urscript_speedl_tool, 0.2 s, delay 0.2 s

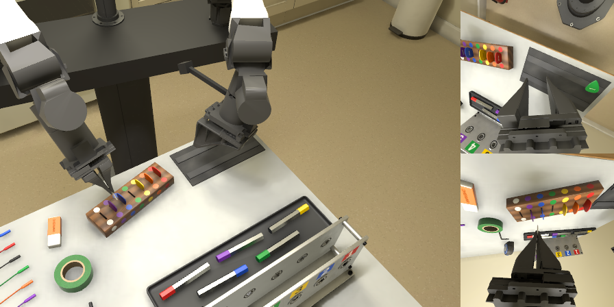R -185 629 448, 49 78 -38, 77 -20 61, 1. L -22 644 596, -27 95 -15, 46 27 85, 36. Camera 709, 5 76 65, 100 -6 0

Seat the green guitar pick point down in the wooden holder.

speedl(in_tool([0.012, -0.042, 0.018, 0.07, 0.26, -0.42]), a=5) # right
rq_move(255) # right
speedl(in_tool([-0.014, 0.211, -0.011, -0.54, -0.17, 0.67]), a=5) # left
rq_move(133) # left
